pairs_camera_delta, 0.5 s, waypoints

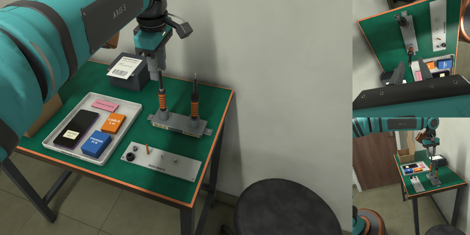R -46 -121 677, 4 69 72, -36 69 -63, 36. Camera 582, -3 -70 -71

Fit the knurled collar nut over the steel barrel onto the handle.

position x=-25 y=+9 z=-50 rotation rx=-1.1 ry=-12.8 rz=-13.4
